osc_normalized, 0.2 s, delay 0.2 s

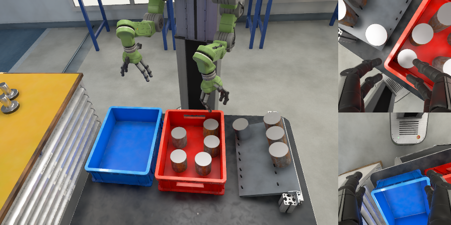R 344 -181 1007, 0 0 -100, 0 100 0, 126, tips 18 -74 147, 18 74 147, -18 74 147, -18 -74 147. L 372 253 953, 7 26 -96, 73 -67 -13, 62, tips 18 44 147, 18 -34 146, -18 -34 146, -18 34 146. Base. Camera 1189 454 1798, -60 -34 -73, -40 91 -10

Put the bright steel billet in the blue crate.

[0.000, 0.000, 0.000, 0.000, 0.000, 0.000, -1.00, 0.000, 0.000, 0.000, 0.000, 0.000, 0.000, 0.000, 0.000, 0.000, 0.000, 0.000, 0.000, 0.011, 0.111, -0.018, 0.052, -0.038, 0.208, -0.25, 0.000, 0.000, 0.000, 0.000, 0.000, 0.000, 0.000, 0.000, 0.000, 0.000, 0.000, 0.000, 0.000, 0.000, 0.000]
